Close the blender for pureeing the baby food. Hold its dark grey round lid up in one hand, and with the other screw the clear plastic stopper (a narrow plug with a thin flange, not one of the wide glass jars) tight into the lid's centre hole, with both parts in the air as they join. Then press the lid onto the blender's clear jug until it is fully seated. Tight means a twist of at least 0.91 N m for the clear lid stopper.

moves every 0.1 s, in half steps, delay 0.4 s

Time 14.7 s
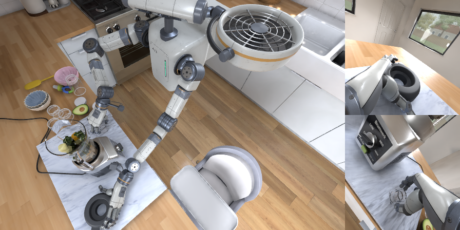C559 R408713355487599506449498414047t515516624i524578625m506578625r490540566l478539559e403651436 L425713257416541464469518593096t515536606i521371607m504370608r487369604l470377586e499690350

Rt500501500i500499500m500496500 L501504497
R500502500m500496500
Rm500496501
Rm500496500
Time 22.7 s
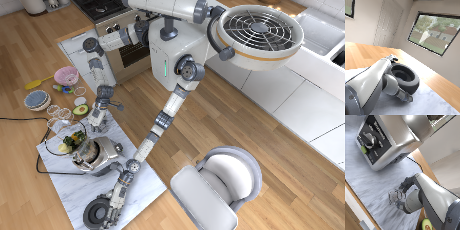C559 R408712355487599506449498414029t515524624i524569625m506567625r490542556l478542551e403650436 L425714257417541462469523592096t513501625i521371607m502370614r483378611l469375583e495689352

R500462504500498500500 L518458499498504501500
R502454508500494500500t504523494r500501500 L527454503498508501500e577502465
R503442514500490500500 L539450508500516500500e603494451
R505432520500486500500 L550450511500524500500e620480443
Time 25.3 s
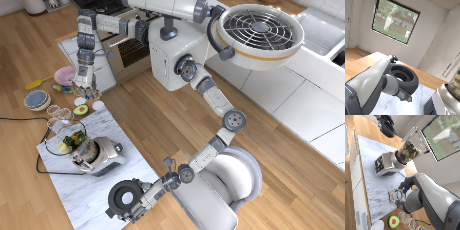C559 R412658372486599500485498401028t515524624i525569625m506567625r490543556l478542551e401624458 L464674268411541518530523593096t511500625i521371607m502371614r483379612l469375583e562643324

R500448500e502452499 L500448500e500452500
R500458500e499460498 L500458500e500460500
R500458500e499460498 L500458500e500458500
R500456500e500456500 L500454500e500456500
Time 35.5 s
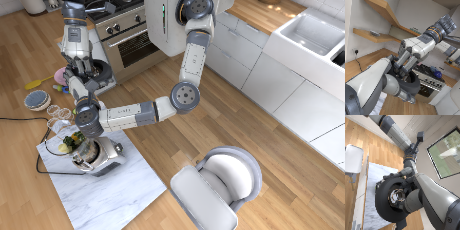C559 R432609357487599496508497400029t516523625i523568626m507566625r490543556l478542551e402568441 L437613354522540589592523467096t523507623i521371607m501369613r481377611l469375583e511601320

R497504499500536500500m500489496
R497504499500536500500 L502496503
R497502499501536502500
R497502499501536502500
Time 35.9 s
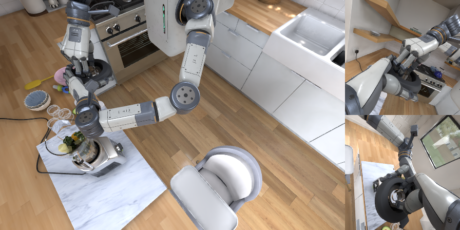C559 R432609357487599499487497401029t515523624i523567625m506566625r490543555l478542551e403566438 L437613354522540589592522467096t527506624i521371607m502369613r482377611l469375583e511601320

R497502499500536500500
R497502499500536500500
R497502499501536502500
R497502499501536502500i499483495m499487494
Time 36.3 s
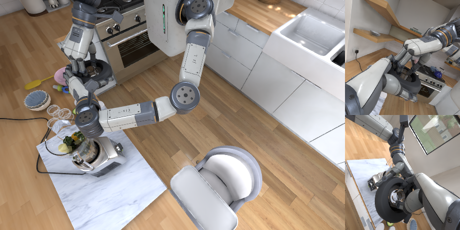C559 R432609358487599503462498408029t515523624i523567625m506566625r490543555l478542551e405564433 L437613354522540589592522467096t525506624i521371607m503369613r482377611l469375583e511601320

R497502499500536500500
R497502502502536499500
R497502502502536499500
R496502500501536502500
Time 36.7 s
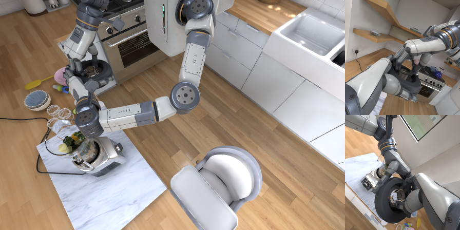C559 R432609358488599506439498421029t514523624i522568625m507566625r490543555l478542551e408562426 L437613354522540589592522467096t525506624i521370607m504369614r483377611l469375583e511601320

R497502499501536502500
R498502501500528500500
hold
hold
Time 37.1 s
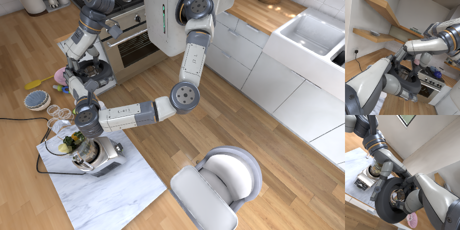C559 R432609358491599509421498439028t514523624i524567625m507566625r490543555l478542551e411560420 L437613354523540589592522467096t525506624i520370606m504369614r483377611l469375583e511601320

Lt498483503r503510504
Rt507533488 L501498502t499492502m501505502r502507503
R499504498 L498498501t500501500m500499500r500500499
L496498500t501502499m500498498r500498498
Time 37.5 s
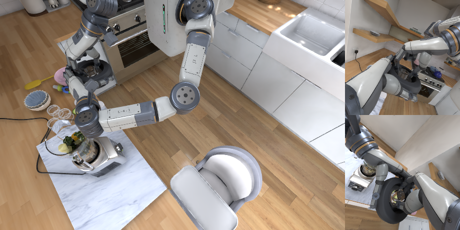C559 R431609358492599510411498454028t513523624i524567625m507566625r490543555l478542551e414560416 L437613354523540589592523467096t525506624i520370607m504369614r483377611l469375583e511601320

L494498501t501503499m500496496r500496497
Rt504530490i498484495m499489495 L494500501t499511495m500494492r501493494
Rt503524493i498487496m499492497 L496502500t495522488m500499495r503495495
L497502499t491524485m500502498
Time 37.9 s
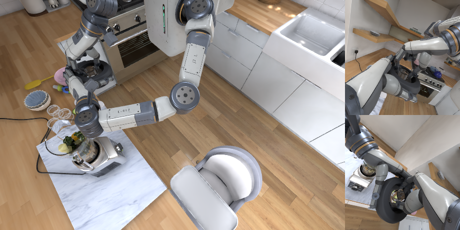C559 R431609358492599510411498455028t514523624i524567625m507566625r490543555l478542551e414560416 L437613354522540589592523467096t524507624i520370607m504369614r483376611l469375583e511601320

Lt492518487m500504501r503499499
Lm500503501
hold
hold
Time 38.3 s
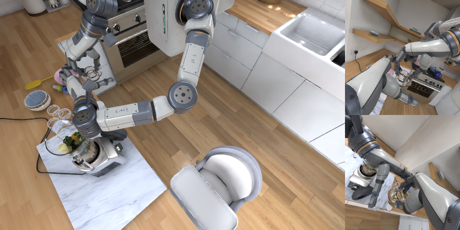C559 R431609358492599510411498455029t516523624i524568626m506566624r490543555l478542551e414560416 L436612354523539589591523467096t524519619i521370607m504364607r484370605l469375583e510600320

Lm500501500
hold
Rt502523493
hold
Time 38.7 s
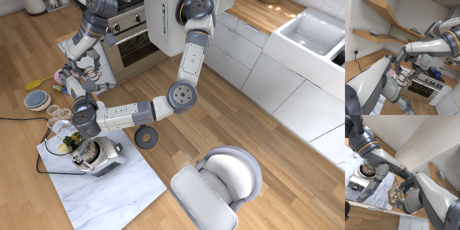C559 R431609358492599511411498455029t516523624i523569626m506566625r490543555l478542551e414560416 L436613354523540589591523467096t516536606i521370607m504369608r487369604l469375583e509600320

hold
hold
hold
hold
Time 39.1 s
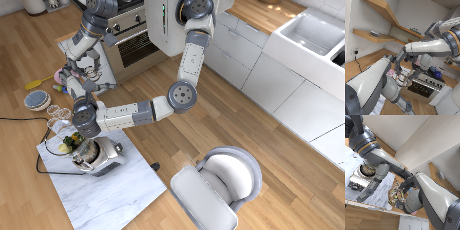C559 R431609358492599511411498455029t516523624i523569626m506566625r490543555l478542551e414560416 L436613354523540589591523467096t516536606i521370607m504370608r487369604l469375583e509601320

Rt501523494m500492497
hold
hold
hold
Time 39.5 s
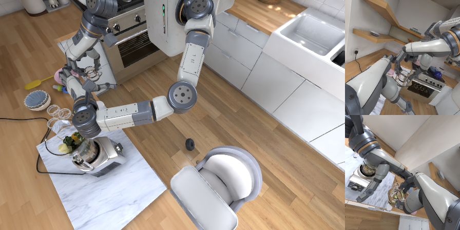C559 R431609358492599511411498455029t516523624i523569626m506566625r490543555l478542551e414560416 L436613354522540589591523467096t516536606i521370607m504370608r487369604l469375583e509601320

hold
hold
hold
hold
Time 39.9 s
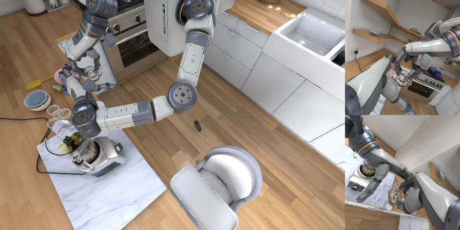C559 R431609358492599511411498455029t515523624i523568625m506566625r490543555l478542551e414560416 L436613354522540589591523467096t516536606i521370607m504370608r487369604l469375583e509601320

hold
hold
hold
hold
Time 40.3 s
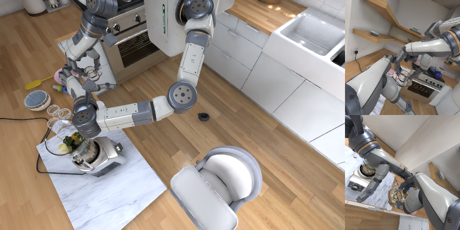C559 R431609358492599511411498455029t515523624i523568625m506566625r490543555l478542551e414560416 L436613354522540589591523467096t516536606i521370607m504370608r487369604l469375583e509601320

hold
hold
hold
hold
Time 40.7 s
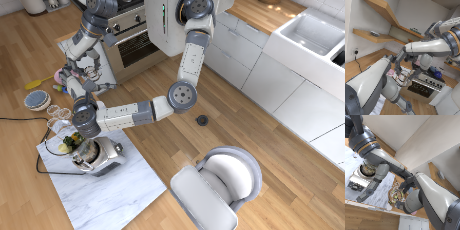C559 R431609358492599511411498455029t515523624i523568625m506566625r490543555l478542551e414560416 L436613354522540589591523467096t516536606i521370607m504370608r487369604l469375583e509601320

hold
hold
hold
hold
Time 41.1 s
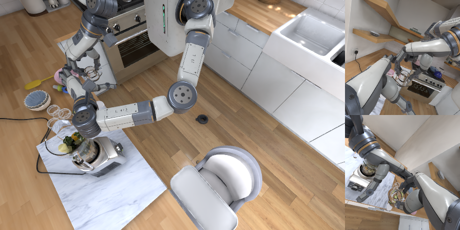C559 R431609358492599511411498455029t515523624i523568625m506566625r490543555l478542551e414560416 L436613354522540589591523467096t516536606i521370607m504370608r487369604l469375583e509601320

R501498502 L499500498
R499496507 L498500492
R497494515e498484513 L497498486
R494490529e494470526 L494498473
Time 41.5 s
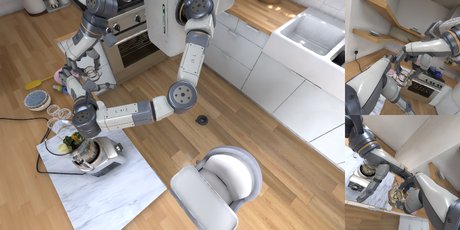C559 R431609358492599511411498455029t515523624i523568625m506566625r490543555l478542551e414560416 L436613354522540589591523467096t516536606i521370607m504370608r487369604l469375583e509601320

R492486542e491464537 L493500460497500499500
R489484550500498500500e491456549 L506500450495502499500
R485484555502494499500e492452562 L523498448490502499500
R478488554502486499500e483474572 L548496447483502498500
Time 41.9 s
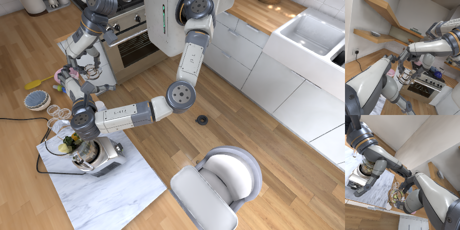C559 R431608360492599511411498455029t515523624i523568625m506566625r490543555l478542551e413559417 L435613352522540589591523467096t516536606i521370607m504370608r487369604l469375583e508600320

R471492551501478502500e476498578 L567494448476504498500
R465496548501472502500 L577496449473506497500
R461500545502466499500t502527492i498485496m500491497 L583496452473506497500
R463502540502468499500t502525492 L584496461473506497500
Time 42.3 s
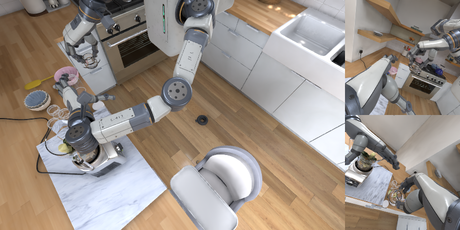C559 R428605371492599510413498452029t515523624i523568625m506566625r490543555l478542551e411550428 L438612341523544586591520465096t516536606i521370607m504370608r487369604l469375583e505597320

R469502534503474501500t502528491i498484495m500490496e485534575 L583498471471508498500
R479502524501482502500t503531489i498482494m500488495 L582502483469510499500
R487502514500488500500t503533489i498481494m500487495 L583504492468510500500
R494500506500494500500t503525493i498485496m500491497 L581506500468510500500
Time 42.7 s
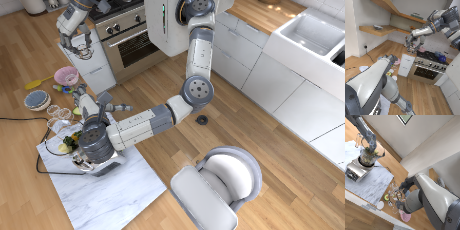C559 R420605382490599509425498433029t514523624i523568625m506566625r490543555l478542551e405552447 L456612330527560575590511459096t516536606i521370607m504370608r487369604l469375583e518591316

Rt503523493i498486496m500492497 L580506503469512502500
L581506505469512502500
L581508505468512500500
L579508506468512500500
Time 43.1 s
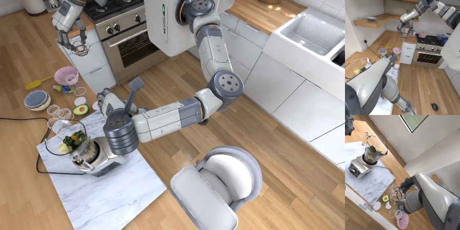C559 R416605386488599508434498424029t514523624i523568625m507566625r490543555l478542551e403557460 L474613326532576557587499451096t516536606i521370607m504370608r487369604l469375583e534586315

L579508506469512502500
L572508505473510501500
L562506504477508499500
L543504503483506498500
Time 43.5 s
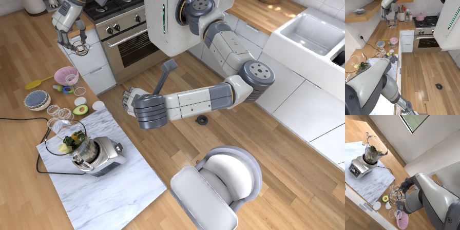C559 R416605386488599508435498424029t514523624i523568626m507567625r490543555l478542551e403557460 L492616327536587533583487446096t516536606i521370607m504370608r487369604l469375583e551581319

L526502501490504499500
R497500499 L512502500
hold
hold
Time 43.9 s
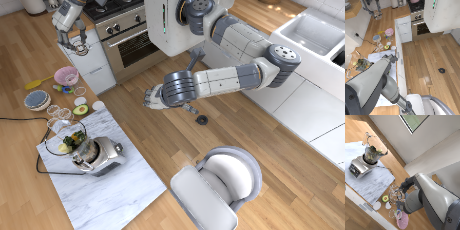C559 R416605386488599508435498424029t514523624i523568626m507567625r490543555l478542551e403557460 L507617327537592513579476444096t516536606i521370607m504370608r487369604l469375583e566576327

hold
R499504505 L490510503503506505500
R494510513 L479520507509512511500
R487520521 L467534514512516516500
R480528530500502500500 L460544518514518520500
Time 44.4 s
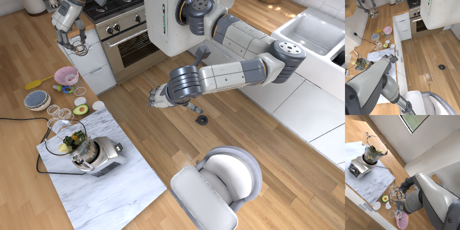C559 R416605386488599508435498424029t514523624i523568626m507567625r490543555l478542551e403557460 L509618327537592509578474444096t516536606i521370607m504370608r487369604l469375583e569575329

R476536539500504500500 L457548522516520521500
R473540545500504500500t504524493 L457552525517520525500
R473542545500504500500 L457558529516518528500
R473542545 L459564533515514526500
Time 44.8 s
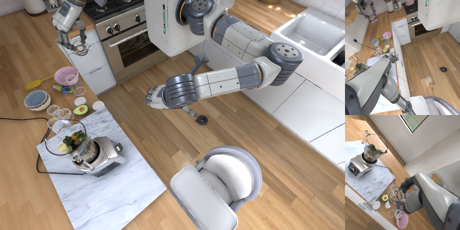C559 R414608389488599508434498425029t514523624i523568626m507567625r490543555l478542551e403561466 L504623329530595513575485435096t516536606i521370607m504370608r487369604l469375583e566577327

R473542545500504500500 L458570535516512528500
R471542546 L458574540515510531500
R471542546502504499500 L461580545512508530500
R473542545 L467584547510504529500
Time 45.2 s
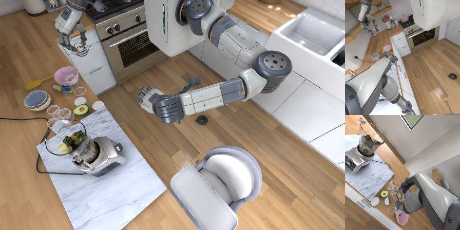C559 R408617399488599508432498427029t515523624i523568626m507566625r490543555l478542551e406568479 L493635335514597521565507425096t516536606i521370607m504370608r487369604l469375583e561581323

R473542545501504502500 L474586547506502527500
R476542546 L479586549502500524500
R483544547500502500500 L489586553498498522500e481540504
R487546546500502500500 L496588553497496520500
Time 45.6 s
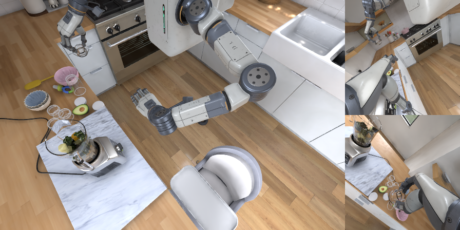C559 R403625408489599509430499428029t515523624i523568626m507566625r490543555l478542551e410573488 L485650343498595530557526422096t516536606i521370607m504370608r487369604l469375583e556587321

R494546547 L502588556496496516500
R503546546 L510588559494498513500
R506548547 L519584558490498510500
R506548547 L525580560488498507500
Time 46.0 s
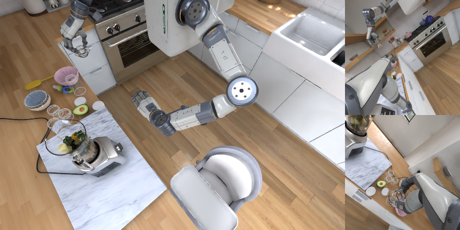C559 R397635418489599509429499430029t515523624i523568626m507566625r490543555l478542551e418578499 L479669354481593533551538423096t516536606i521370607m504370608r487369604l469375583e552597322

R506548547e541502527 L531576558487500505500
R506548547e539504524 L537574562486502503500
R506548547e535500521 L545568562487504501500
R506548547e529498515 L549562562486504499500
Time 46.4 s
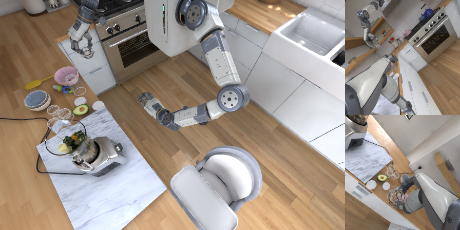C559 R397645428489599509429498430029t515523624i523568626m507566625r490543555l478542551e427579507 L481689367471592528549539422096t516536606i521370607m504370608r487369604l469375583e550608326

R506544543e529504514 L552558563485506497500
R505536536e537518516 L555554565486508496500
R502524524e534522515 L561548567485510495500
R501514513e524518509 L566544568485512495500
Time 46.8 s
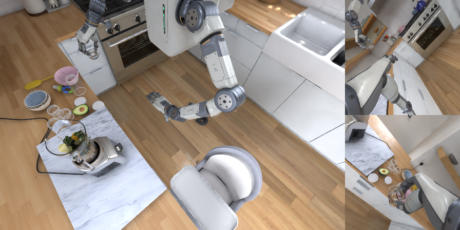C559 R399657440489599509429498430029t515523624i523568626m507566625r490543555l478542551e436580513 L490707381469594518547531418096t516536606i521370607m504370608r487369604l469375583e553619335

R501508506e510506506 L568538567487514494500
R501502502 L569532569487516494500
L571526568487518494500
L570518566489518493500
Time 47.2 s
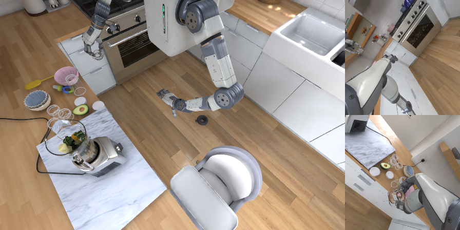C559 R400664446489599509429498430029t515523624i523568626m507566625r490543555l478542551e442583515 L501718394473596510544521413096t516536606i521370607m504370608r487369604l469375583e554624341

L575514568491522492500
L579510570491524492500
L577506567491524492500
L575500568492524491500
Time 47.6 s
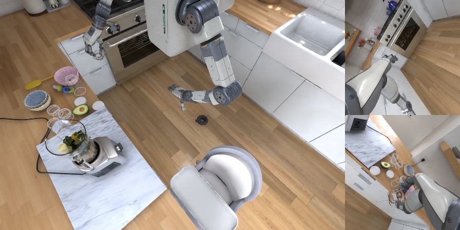C559 R400665447489599509429498430029t515523624i523568626m507566625r490543555l478542551e443584516 L516725409478597502534510406096t516536606i521370607m504370608r487369604l469375583e555629348

L574494566495526491500
L577488567495526491500
L580482567498528492500
L578476568498530492500e498516545
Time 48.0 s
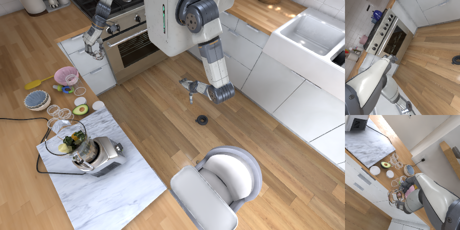C559 R400665447489599509429498430029t515523624i523568626m507566625r490543555l478542551e443584516 L533728424484599498517501401096t516536606i521370607m504370608r487369604l469375583e551634353

L575472563499532494500e512510546
L572468562501532493500e522504547
L571464561502532492500e527498547
L568460558505532493500e527496547
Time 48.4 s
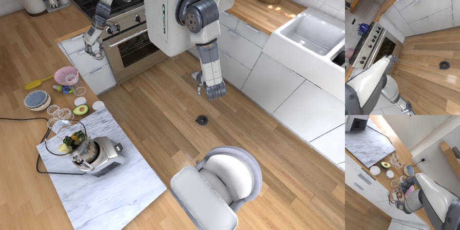C559 R400665447489599509429498430029t515523624i523568626m507566625r490543555l478542551e443584516 L550725438489599497497497400096t516536606i521370607m504370608r487369604l469375583e547639361

L565456557506532494500e521496545
L563454554507532496500e521494545
L548460544507524496500e515494535
L534470531507516496500e512494525
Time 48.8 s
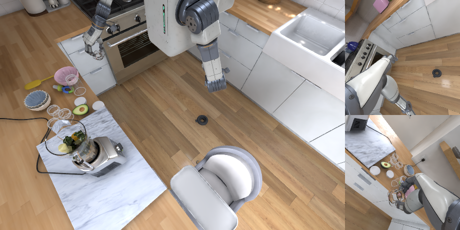C559 R400665447489599509429498430029t515523624i523568626m507566625r490543555l478542551e443584516 L567719452494600499472497404096t516536606i521370607m504370608r487369604l469375583e551640372

L516486516503508498500e507496512
hold
hold
hold
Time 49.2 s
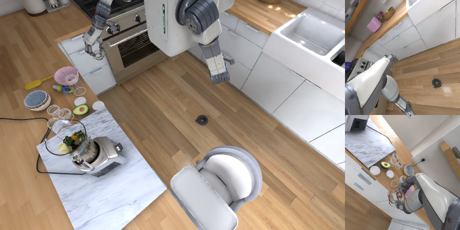C559 R400665447489599509429498430029t515523624i523568626m507566625r490543555l478542551e443584516 L580709464498600504452503412096t516536606i521370607m504370608r487369604l469375583e556638381

Lt500500501i500501501
Rt502523494i499486496 Lt500495505i501506506m500504503r500509505l500502502
Lt501488511i502512512m501511510r500542511l501517515
Lt501481513i502518514m502514512r501580489l506560519
Lt500482511i502518511m502515512r502575465l509580491
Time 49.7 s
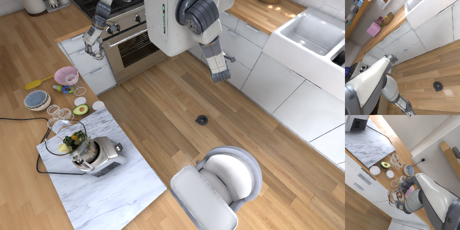C559 R400665447489599509429498430029t515523624i523568626m507566625r490543555l478542551e443584516 L582707466499600506449505414096t516536606i521371607m504370608r487369604l469375583e556638383

L500498500t501487506i501513506m501515508r505542457l508562459
Lt500494503r502511474l505526461
L500500500t499498501l501502480
Ll500500495
